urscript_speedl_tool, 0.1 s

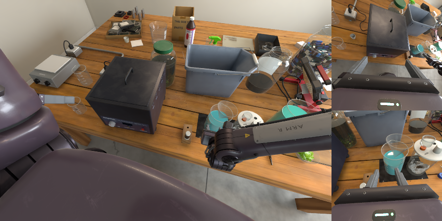R 216 550 282, 22 58 78, 96 0 -26, 45. L -324 311 258, 40 73 55, 92 -29 -28, 110. Base. Camera 728, 0 82 57, 100 0 0

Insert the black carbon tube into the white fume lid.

speedl(in_tool([-0.066, -0.181, 0.029, 0.28, -0.50, -0.26]), a=5) # right
rq_move(151) # right
speedl(in_tool([0.000, -0.004, 0.000, 0.00, 0.00, 0.00]), a=5) # left
rq_move(0) # left
set_base([0.000, 0.000, 0.00])
